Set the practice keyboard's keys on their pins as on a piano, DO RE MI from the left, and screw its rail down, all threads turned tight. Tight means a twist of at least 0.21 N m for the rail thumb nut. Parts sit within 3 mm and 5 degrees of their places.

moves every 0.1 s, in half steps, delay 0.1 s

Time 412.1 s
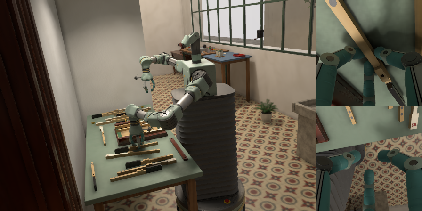C518 R467640773500600500546500589032t500476647i520512647m479512646e508588830 L449691628500600500525500403017t500518646i514492645m487492646e501632580

Lt500476487i473516481m527516481
Lt500472482i469519474m531519473
L501494498i477517480m523518479
L501478498t500474484m522517480
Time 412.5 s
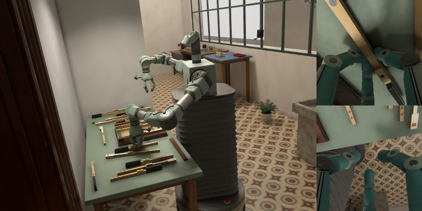C518 R467640773500600500546500589032t500476647i520512647m479512646e508588830 L449691628500600500525500403006t500515646i506493642m495493643e501632580

L501458498t500475485i479516482m521517481
L503442500
L503440500t500476486i480516483m521516482
L503454500m520516482
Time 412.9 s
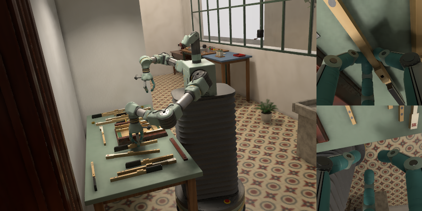C518 R467640773500600500546500589032t500476647i520512647m479512646e508588830 L449685628500600500525500403006t500515646i505493642m495493643e500628579

hold
Lt500477486
Lm520516483
hold
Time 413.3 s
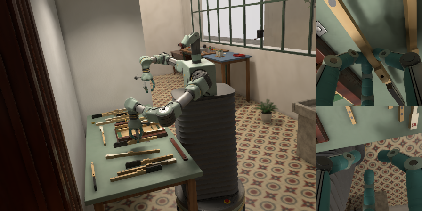C518 R467640773500600500546500589032t500476647i520512647m479512646e508588830 L449680628500600500525500403006t500515646i505493642m495493643e499627579

hold
L501480498500508500500
L501462498500520500500
L502450501500544500500t500477487i481515484
L502450501500564500500
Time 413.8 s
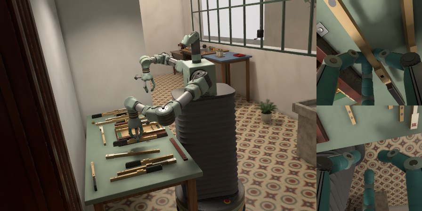C518 R467640772500600500546500589032t500476647i520512647m479512646e508588830 L449677628500600500519500402006t500515646i506493642m495493643e499625579

L502456504498578499500
L499460507498584499500
L500462513498586499500m519516483
L500466518498588499500
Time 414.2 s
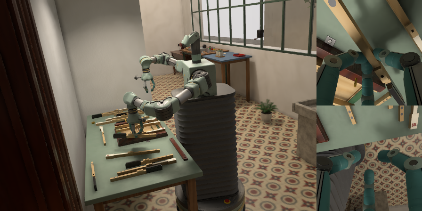C518 R467640773500600500546500589032t500476647i520512647m479512646e508588830 L448670629501600499471499404006t500515646i506493642m495493643e496616579

L499470523497588500500m519515484
L498474527499588502500
L497478531499586502500i482515485
L498482533500586500500t500478487
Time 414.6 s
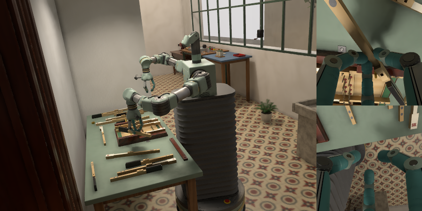C518 R467640773500600500546500589032t500476647i520512647m479512646e508588830 L448666633500600498433498426006t500515646i505493642m495493643e494611580

L499488536498586499500m518515484
L497492534497586500500
L496494536499586502500
L497496534499586502500
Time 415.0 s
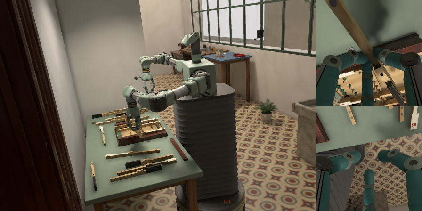C518 R467640773500600500546500589032t500476647i520512647m479512646e508588830 L447664639499600497406498465006t500515646i505493642m495493643e491607583

L499496536500586503500
L499496536499586502500
L497496534500586503500
L496496536499588502500
